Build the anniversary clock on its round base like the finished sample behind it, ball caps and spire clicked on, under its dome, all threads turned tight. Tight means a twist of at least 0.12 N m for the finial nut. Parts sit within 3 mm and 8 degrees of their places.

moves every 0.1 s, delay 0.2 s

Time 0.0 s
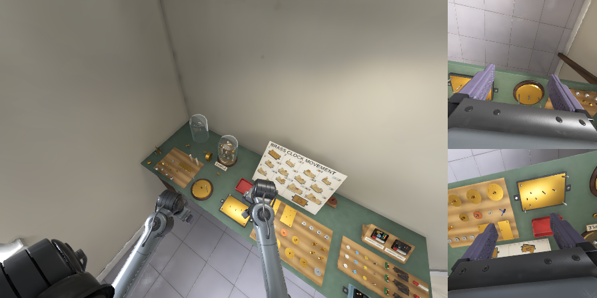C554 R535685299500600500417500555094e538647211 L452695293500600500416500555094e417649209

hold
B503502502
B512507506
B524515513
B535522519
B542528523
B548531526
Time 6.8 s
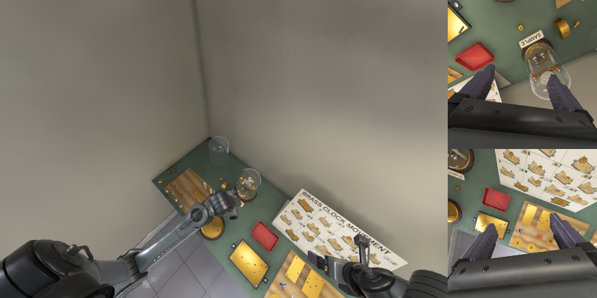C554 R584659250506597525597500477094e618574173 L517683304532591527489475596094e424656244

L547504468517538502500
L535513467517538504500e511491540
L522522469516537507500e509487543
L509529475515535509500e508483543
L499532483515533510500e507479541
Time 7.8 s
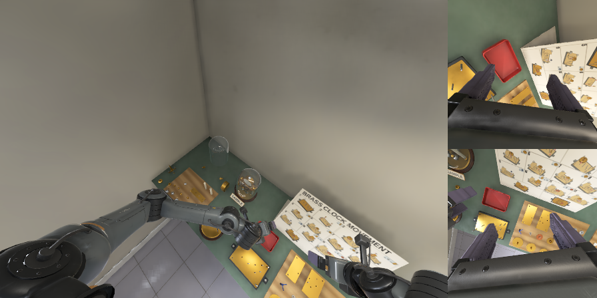C554 R584658250506597525597500477094e618574173 L544698281547585523586450510094e434639293

L473519526512516512500e505473525
L471517529511513512500e504474522
L470514531510512512500e503476519
L471512532509510512500e502478516
L474509530508507510500e502480513
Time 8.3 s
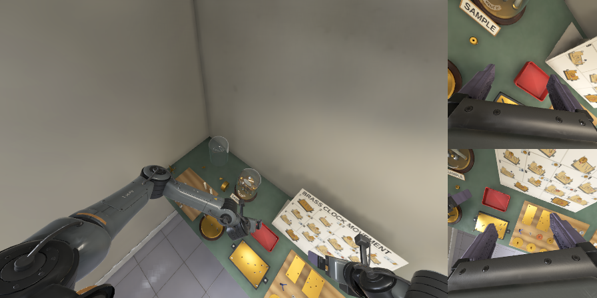C554 R584658250506597525597500477094e618574173 L531709293536588530591473470094e438624308

L476506528507506509500e501483511
L479504524506505508500e500486509
L484502519504503506500e500489507
L489502513503502504500e500493504
L493501508e500496502
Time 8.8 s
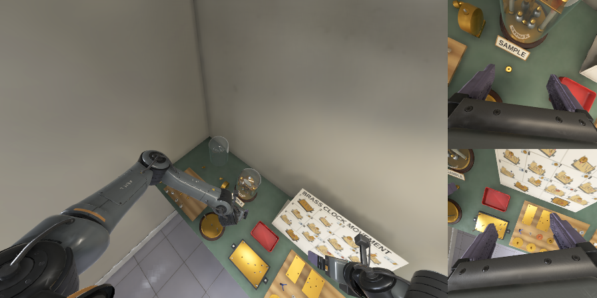C554 R584658250506597525597500477094e618574173 L517713309525589539589495454094e438614315

hold
hold
hold
hold
L498511498500500500460
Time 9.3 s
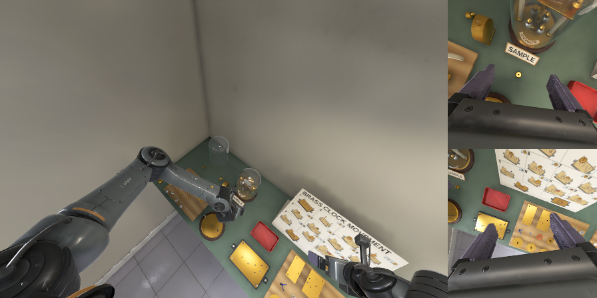C554 R584658250506597525597500477094e618574173 L514714312523588541588500452094e438611317

L497523495500500500460
L496534494500500500460
L497539497
L500532501500501500460
L502521503500501500466
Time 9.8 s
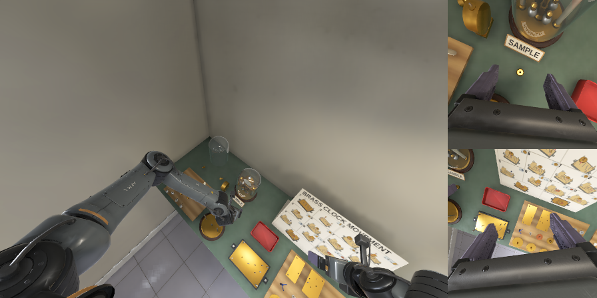C554 R584658250506597525597500477094e618574173 L512725311522588541588500453074e440615314

L502510503
hold
hold
hold
hold
hold
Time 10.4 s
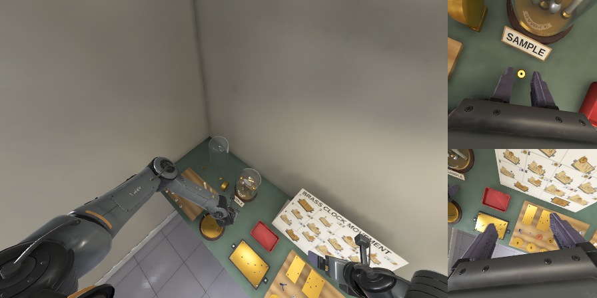C554 R584658250506597525597500477094e618574173 L513733312523588541588500452033e444619311

L502509504
L504517508
L504517508
L503511506
L501506503
hold
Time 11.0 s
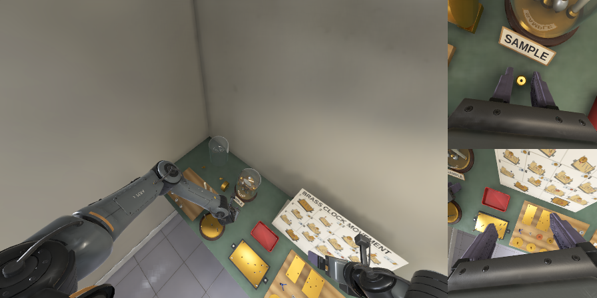C554 R584658250506597525597500477094e618574173 L514739314522588541588500452033e447621309

hold
L500500500500499500467
hold
hold
hold
hold
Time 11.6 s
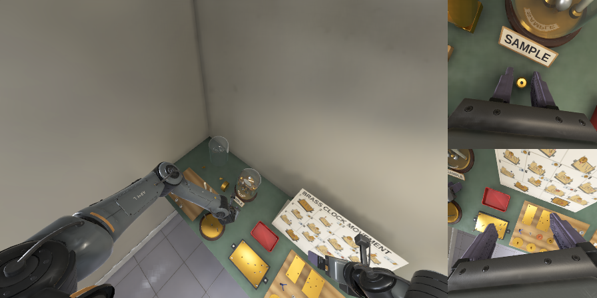C554 R584658250506597525597500477094e618574173 L514740315522588541588500453033e447622308

hold
hold
hold
L498488499500501500500
L494475498
L483465495500502500500e478477519
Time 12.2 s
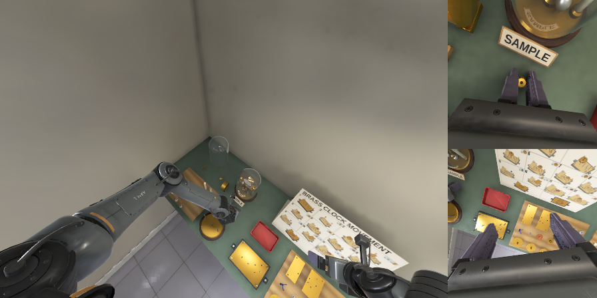C554 R584658250506597525597500477094e618574173 L514740315522588541588500452018e447622308

L472459489500503500500
L463457486500504500500
L458459484500504500500
L456461483500503500500
L455465482500504500500
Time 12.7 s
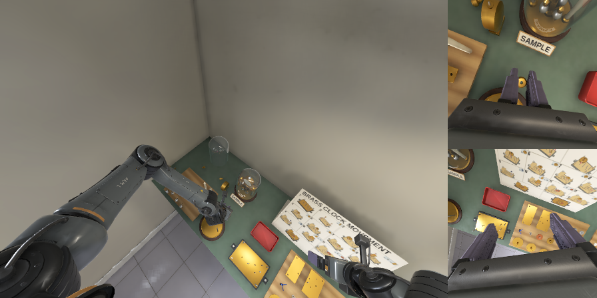C554 R584658250506597525597500477094e618574173 L501719310525588540585500448018e433610318

L454472482500504500500e449479499
L457480483500504500500e444488490
L471496488500503500500e460499488
L486509495e483508490
L497510499500501500500e495508495
